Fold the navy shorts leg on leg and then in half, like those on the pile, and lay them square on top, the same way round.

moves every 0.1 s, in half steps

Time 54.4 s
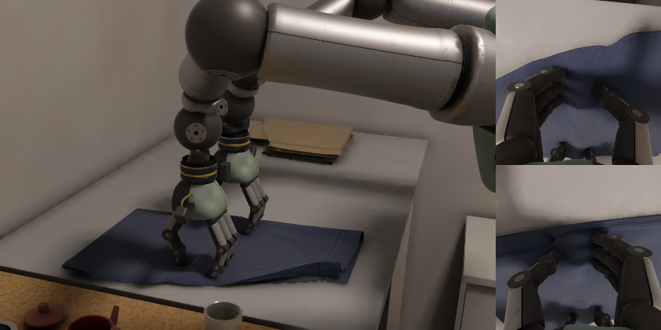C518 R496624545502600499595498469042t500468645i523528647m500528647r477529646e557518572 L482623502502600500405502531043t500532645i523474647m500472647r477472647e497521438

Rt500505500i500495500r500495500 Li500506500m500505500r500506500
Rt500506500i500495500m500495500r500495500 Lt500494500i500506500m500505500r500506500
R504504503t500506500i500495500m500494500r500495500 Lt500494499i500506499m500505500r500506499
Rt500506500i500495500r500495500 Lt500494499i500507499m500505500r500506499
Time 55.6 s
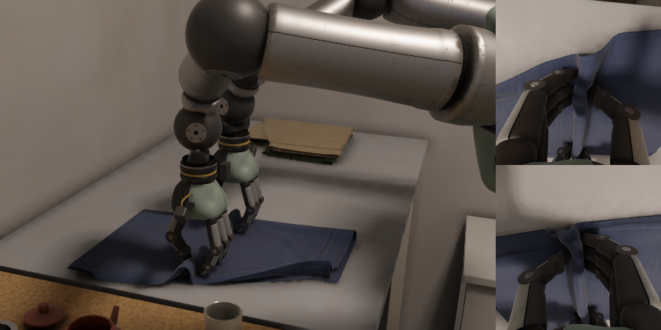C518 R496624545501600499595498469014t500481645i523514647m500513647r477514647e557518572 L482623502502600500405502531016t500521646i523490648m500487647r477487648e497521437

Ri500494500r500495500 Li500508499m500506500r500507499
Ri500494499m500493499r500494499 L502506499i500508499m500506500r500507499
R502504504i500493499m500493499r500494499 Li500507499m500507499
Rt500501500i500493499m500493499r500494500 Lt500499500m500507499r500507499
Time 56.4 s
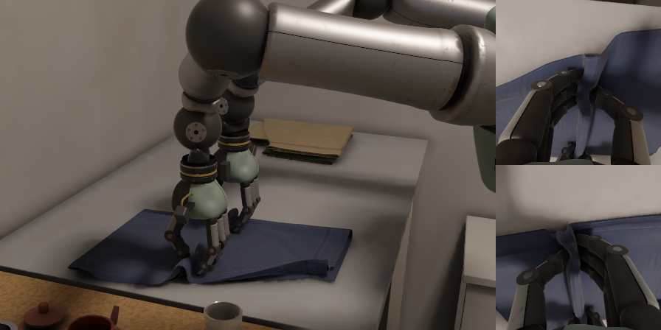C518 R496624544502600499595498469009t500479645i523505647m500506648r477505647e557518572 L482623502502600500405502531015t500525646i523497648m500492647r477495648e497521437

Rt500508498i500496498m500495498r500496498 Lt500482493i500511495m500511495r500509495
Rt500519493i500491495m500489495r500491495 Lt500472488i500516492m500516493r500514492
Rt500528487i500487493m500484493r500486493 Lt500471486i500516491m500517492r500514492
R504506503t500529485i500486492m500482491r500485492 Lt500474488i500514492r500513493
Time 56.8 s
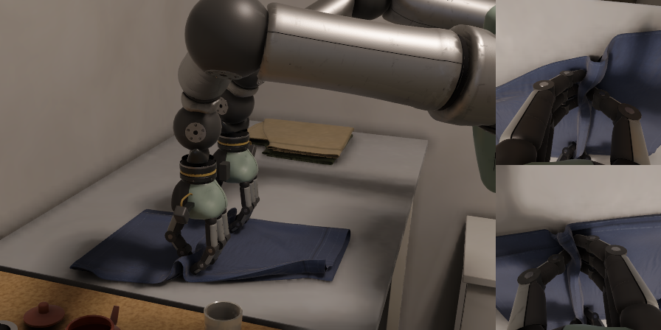C518 R496624544502600499595498469006t500482645i523501646m500506647r477503646e557518572 L482623502502600500405502531005t500518643i523501646m500495646r477499645e497521438

Ri500487494 Lr500512494
Rt500527486i500488494
hold
R504502503
R505494504501500502500 L503496496499500503500
R505484504502500504500 L503486496498500505500
R502474504 L501476497
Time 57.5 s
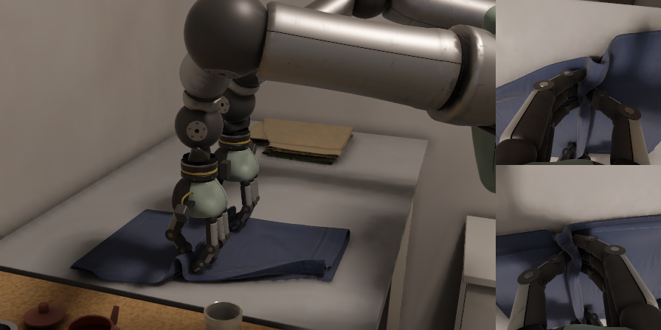C518 R496623545500600500595499469006t500482644i523500645m500506647r477503646e558516573 L482622502500600500405500532005t500517643i523502645m500495646r477499645e497520437

R504466503 L502468499
R504462503 L504462498
R504456503 L504458498
R504454503 L502456499
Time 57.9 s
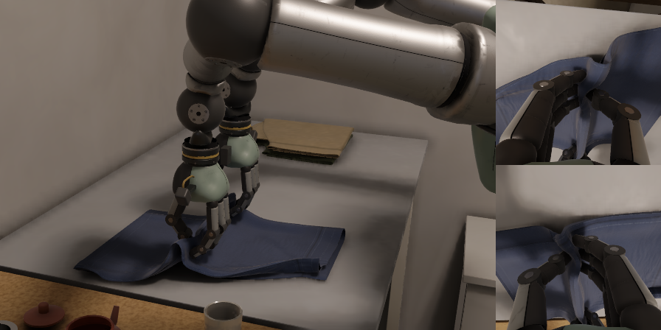C518 R496615544500600500595500469006t500482644i523500645m500506647r477503646e559511574 L482615502500600499405500531005t500517643i523502645m500495647r477499645e498516436

R502452504 L500454500
R504454503 L502454499e510464501
R504454503 L502454499e513456502
R505456504 L502456499e510466501
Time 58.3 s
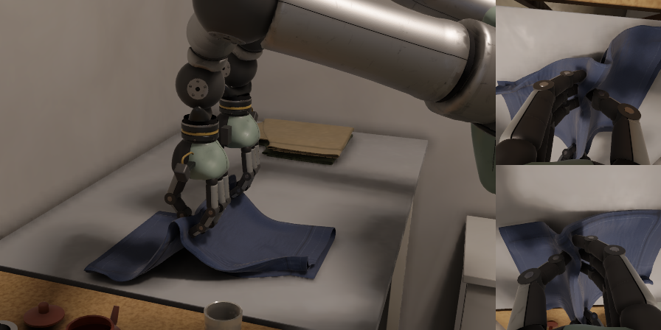C518 R496606544500600500595500469006t500482644i523500645m500506647r477503646e561506574 L482605502500600500405500532005t500517643i523502645m500495647r477499645e500509435

R503456505 L502460499e507478501
R502462504 L502462499e507480501
R504466503 L502466499e509476504
R504472503 L502472499e510474506
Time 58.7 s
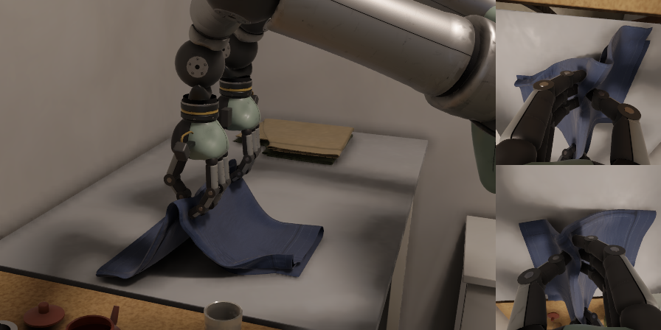C518 R496598544500600500595500469006t500482644i523500645m500506647r477503646e563501573 L482597502500600500405500532005t500517643i523502645m500495647r477499645e502504435

R505478504 L504480498e507478505
R502486504 L504488498
R502494504 L502496499
L502500499500498500500
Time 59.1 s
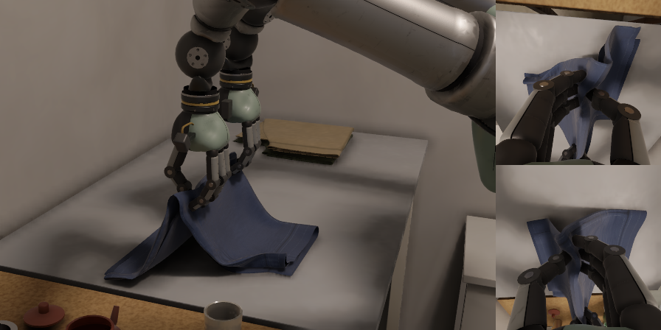C518 R496595544500600500595500469006t500482644i523500645m500506647r477503646e563500573 L482595502500600500405500532005t500517643i523502645m500495647r477499645e503501435

hold
hold
hold
R504488503 L503490501
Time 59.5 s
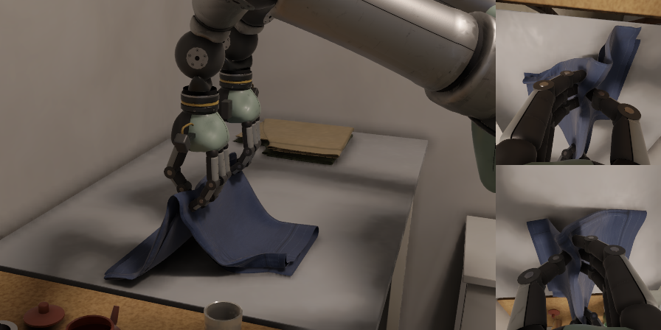C518 R496595544500600500595500469006t500482644i523500645m500506647r477503646e563500573 L482595502500600500405500531005t500517643i523502645m500495647r477499645e503501435

R505478502 L503480501
R505472502501502502500 L503474501
R505470502 L503470501
R503466501500502500500 L503468501
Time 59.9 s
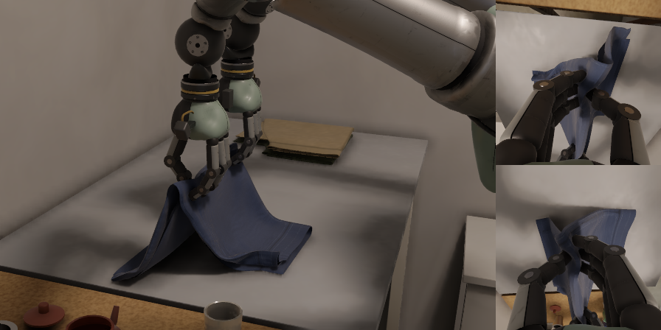C518 R496588544500600500595500468006t500483644i523500645m500506647r477503646e565496572 L482588502500600500405500531005t500517643i523502645m500495647r477499645e504498434

R503464501 L500466500500502500500e513474507
R503462501500502500500 L500462500e519462510
R507460501 L502458499498502501500e517468507
R507458501500504500500 L502460499e512478505
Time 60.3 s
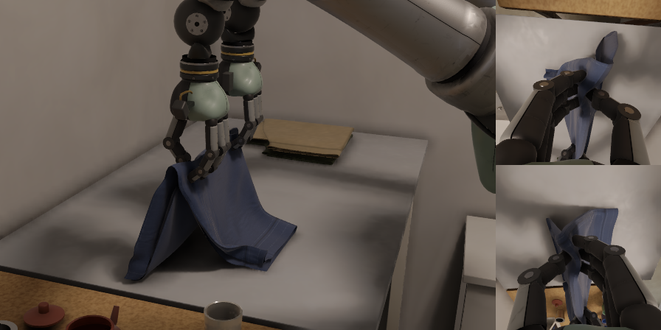C518 R497581544500600500595500468006t500483644i523500645m500507647r477503646e566493571 L482581502500600500406500533005t500517643i523502645m500495647r477499645e507492435

R506458499 L500460500500504500500
R506460499500504500500 L497460499
R506460499501506502500 L499460498500504500500e515474508
R508460498501506502500 L500460500500504500500e522466511
